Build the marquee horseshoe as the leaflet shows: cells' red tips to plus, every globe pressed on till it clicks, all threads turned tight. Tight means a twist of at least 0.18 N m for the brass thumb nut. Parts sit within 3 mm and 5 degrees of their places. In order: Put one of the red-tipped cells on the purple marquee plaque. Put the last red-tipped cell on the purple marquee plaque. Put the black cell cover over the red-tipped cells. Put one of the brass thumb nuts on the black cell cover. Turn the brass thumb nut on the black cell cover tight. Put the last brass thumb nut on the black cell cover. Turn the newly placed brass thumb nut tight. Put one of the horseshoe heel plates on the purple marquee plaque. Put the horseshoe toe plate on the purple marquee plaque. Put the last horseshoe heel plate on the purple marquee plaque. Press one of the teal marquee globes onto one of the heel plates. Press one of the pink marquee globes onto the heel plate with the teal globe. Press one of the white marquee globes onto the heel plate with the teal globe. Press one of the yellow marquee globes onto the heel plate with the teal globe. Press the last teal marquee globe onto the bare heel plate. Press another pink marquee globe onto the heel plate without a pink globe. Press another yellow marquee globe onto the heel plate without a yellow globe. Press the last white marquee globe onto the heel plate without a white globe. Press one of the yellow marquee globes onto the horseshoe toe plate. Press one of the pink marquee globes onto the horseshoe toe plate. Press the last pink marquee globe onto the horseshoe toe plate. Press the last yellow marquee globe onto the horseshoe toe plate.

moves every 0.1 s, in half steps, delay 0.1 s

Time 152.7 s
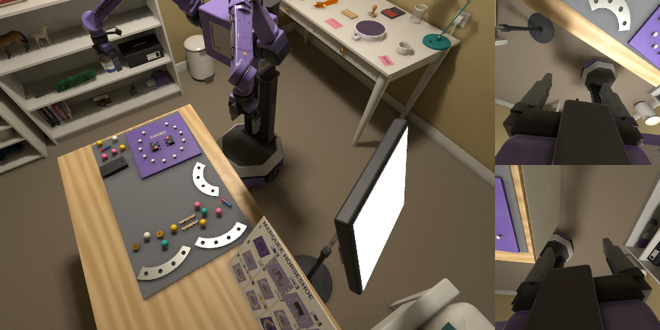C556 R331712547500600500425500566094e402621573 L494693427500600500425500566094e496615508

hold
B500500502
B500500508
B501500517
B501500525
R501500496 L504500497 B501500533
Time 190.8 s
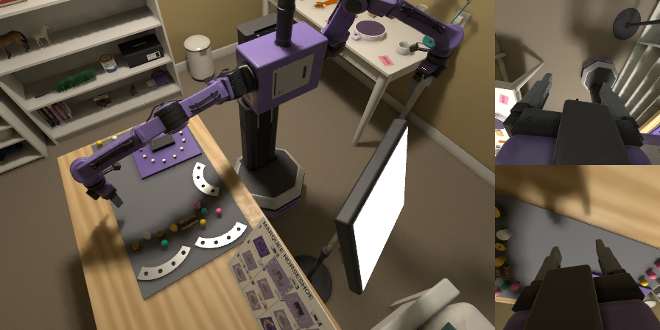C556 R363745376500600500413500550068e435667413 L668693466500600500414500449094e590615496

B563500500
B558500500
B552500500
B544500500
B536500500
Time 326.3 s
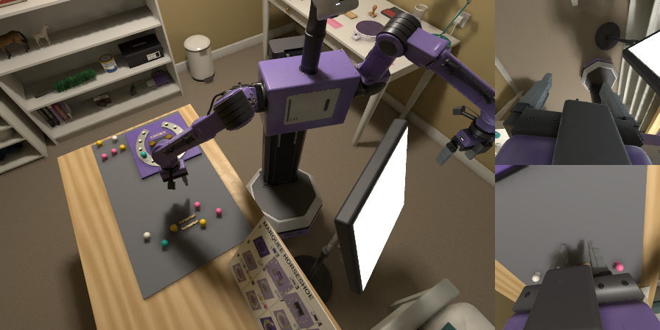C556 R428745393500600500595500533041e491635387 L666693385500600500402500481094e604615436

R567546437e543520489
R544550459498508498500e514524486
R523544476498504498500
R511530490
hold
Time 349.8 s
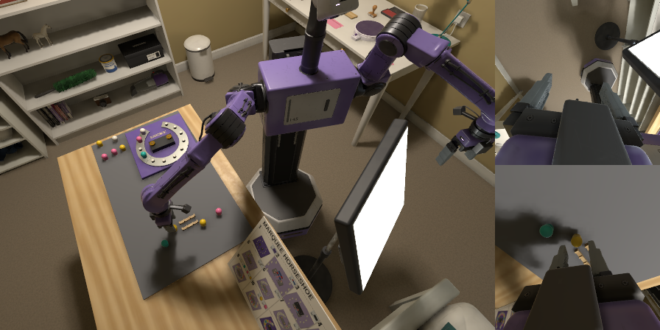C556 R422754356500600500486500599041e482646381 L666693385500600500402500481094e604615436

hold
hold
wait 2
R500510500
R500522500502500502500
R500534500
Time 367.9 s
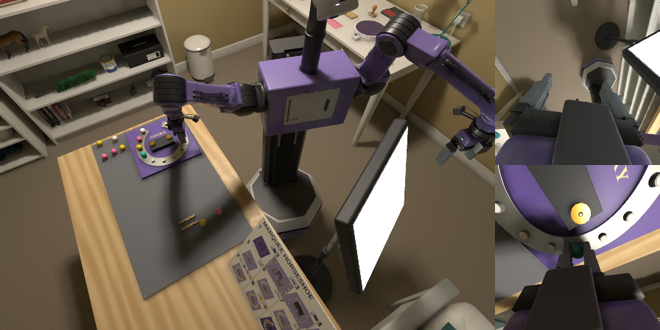C556 R418757465500600500485500599024e440640413 L666693385500600500402500481094e604615436

hold
hold
R500500500
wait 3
R500500500500500500514
hold
hold
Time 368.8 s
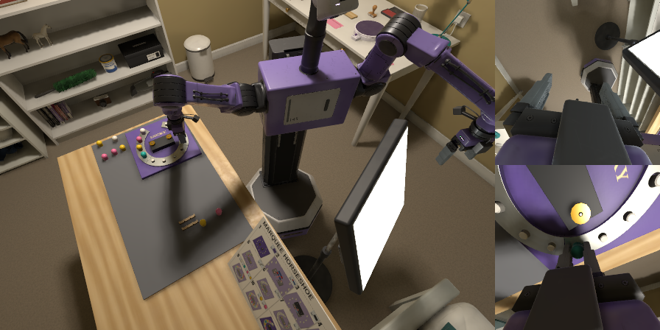C556 R418757465500600500485500599025e440640413 L666693385500600500402500481094e604615436

hold
R502494500
R502480500
R499464496
R500448486
R501442465500500500503
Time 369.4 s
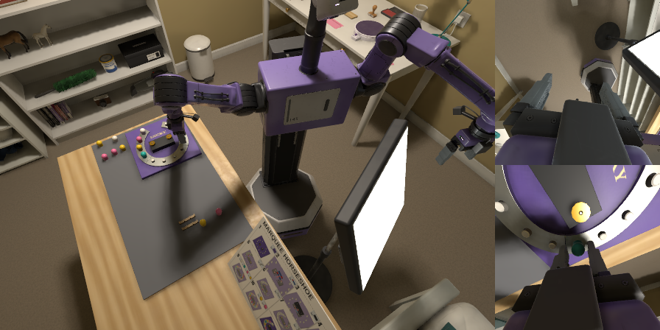C556 R418754464500600500485500599038e442638412 L666693385500600500402500481094e604615436

R502450431
R505466398e585472447
R510482377e591478444
R518492368e593484447
R526496365e592486454
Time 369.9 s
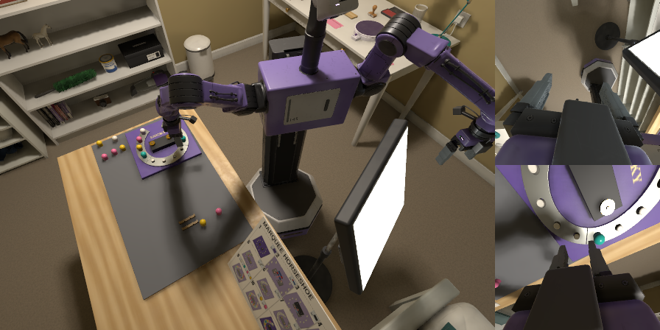C556 R419745450500600500485500599041e457632403 L666693385500600500402500481094e604615436

R532498366e593488462
R540500366e594490468
R547500368e597494473
R555500370e598496479
R562500373e599498485
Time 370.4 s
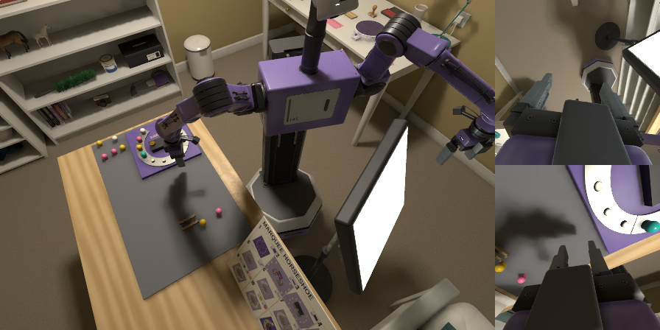C556 R425745422500600500485500599041e477630394 L666693385500600500402500481094e604615436

R569500378e598500493
R577500383e597502499
R584500388e596502506
R589500393e595504510
R596502397
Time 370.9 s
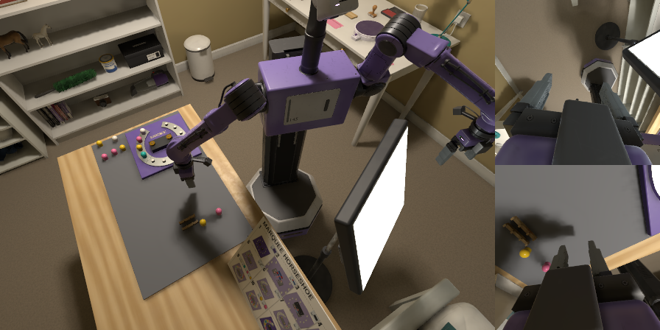C556 R438745399499600500485499599041e498630392 L666693385500600500402500481094e604615436

R599506404e568496524
R598516412e536486527
R588526426e517490516
R570540443
R549544460
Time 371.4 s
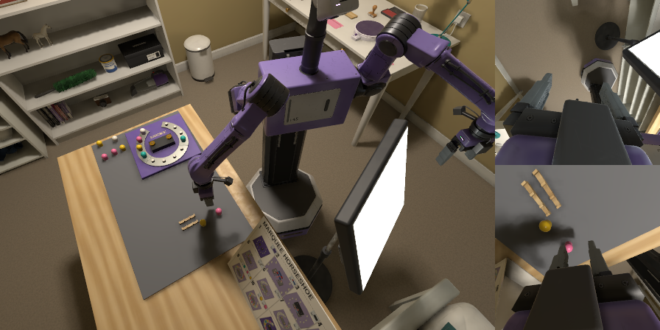C556 R459747378499600501485499599041e512630396 L666694385500600500402500481094e604615436

R527542478
R513530490
hold
hold
hold
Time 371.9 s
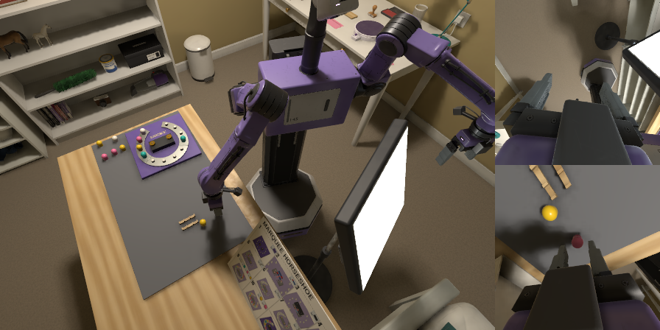C556 R465755373500600500485500599041e511632393 L666694385500600500402500481094e604615436

R500500500
hold
hold
R498510500
R498520498
R498532498
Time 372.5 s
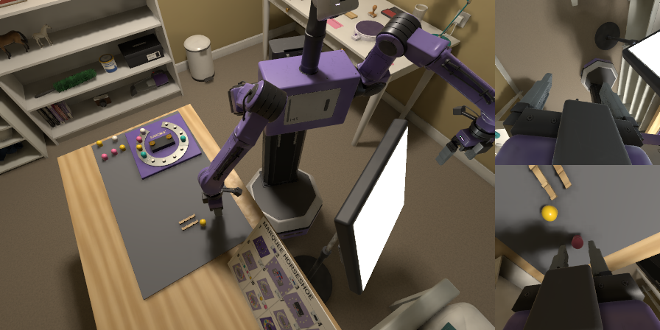C556 R465755372500600500485500599041e511633393 L666693385500600500402500481094e604615436

R498538498
R500536498
R500526500
hold
R500506502
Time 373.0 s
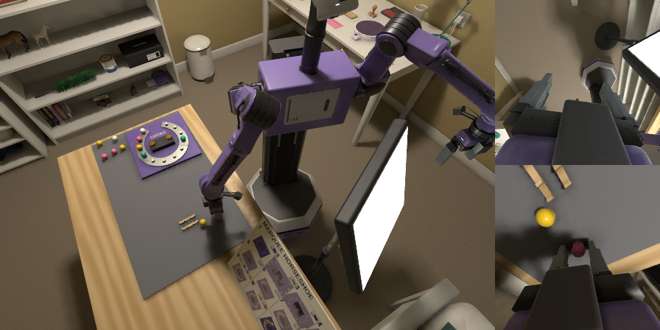C556 R465762372500600500485500599041e507636388 L666693385500600500402500481094e604615436

R500502500500500500500
hold
hold
R500500500500500500460
hold
hold
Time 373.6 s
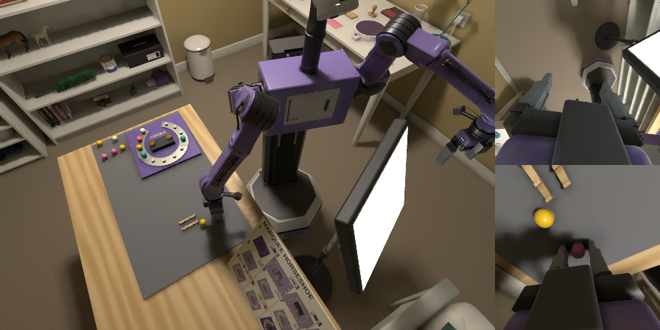C556 R465763372500600500485500599037e506636388 L666693385500600500402500481094e604615436

hold
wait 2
R500486500
R500468500e523486517
R495436505e534470535
R486414514e536460549
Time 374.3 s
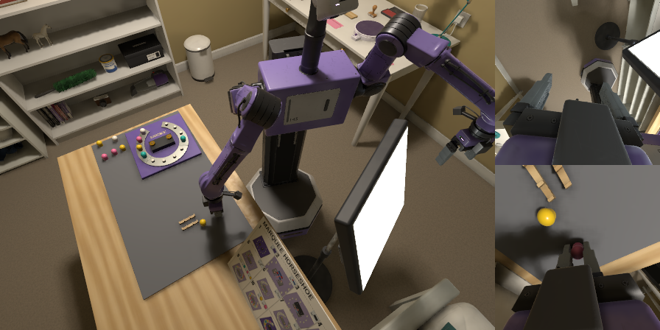C556 R465760372500600500485500599024e507635389 L666693385500600500402500481094e604615436

R462408532e518454550
R439418554e494458539
R416444573e461466522
R404470587e436476508
R400488598e419484498
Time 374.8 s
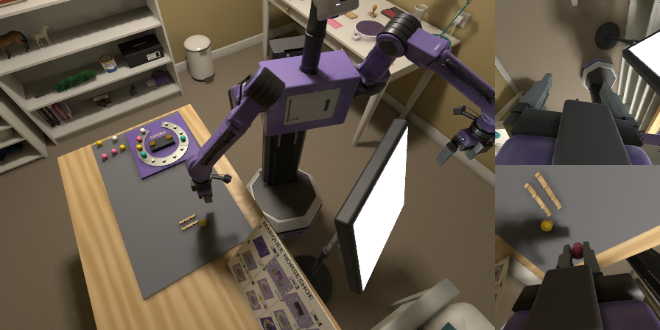C556 R454744381500600499485501599024e509627398 L666693385500600500402500481094e604615436

R400496604e411488497
R405500609e405492500
R410502615e402496507
R413502618e403498513
R417502622e402500519
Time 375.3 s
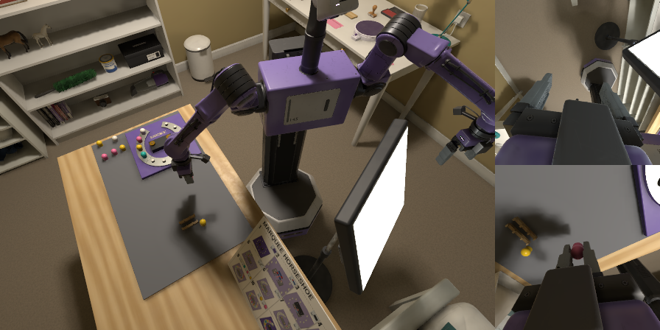C556 R435743403501600499485501599024e490624398 L666694385500600500402500481094e604615436

R422502623e402502523
R426502626e403504529
R431500630e406508534
R437500633
R442500636
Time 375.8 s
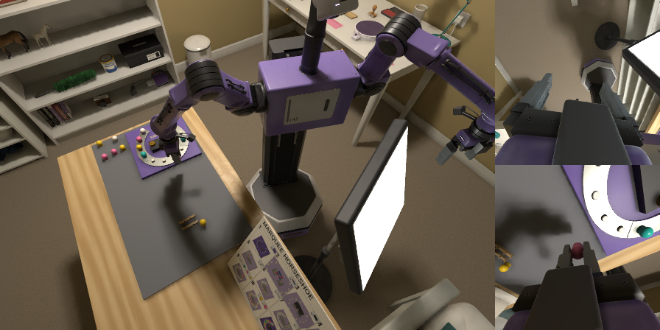C556 R419743428501600499485501599024e470624404 L666693385500600500402500481094e604615436

R448502637
R454502640e419528541
R459502642e421542528
R465502643e420554520
R469502642e418564520
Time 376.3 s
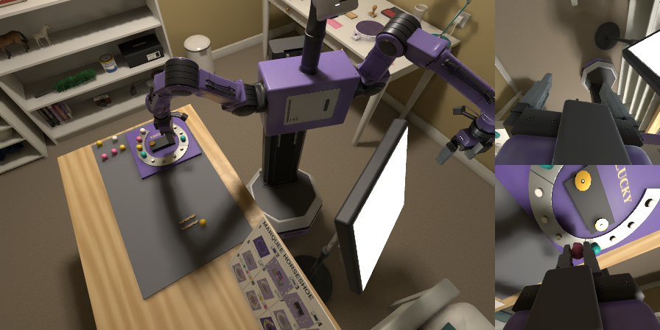C556 R409743456501600499485501599024e452628414 L666693385500600500402500481094e604615436

R474510637e416580519
R479522627e416594519
R485536601e428592517
R491546574
R494546543
